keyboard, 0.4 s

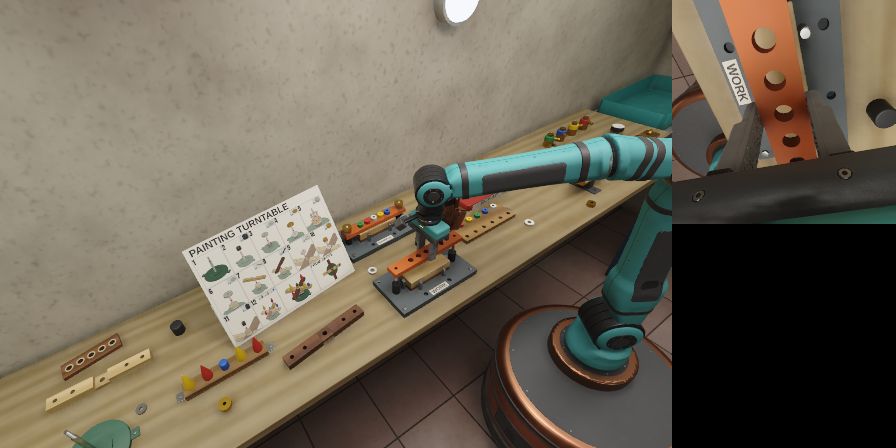R 181 720 716, 0 100 0, -51 0 86, 38. Base. Camera 840, -7 64 77, 99 11 0

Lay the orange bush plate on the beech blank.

> d1 f16 w1 x10
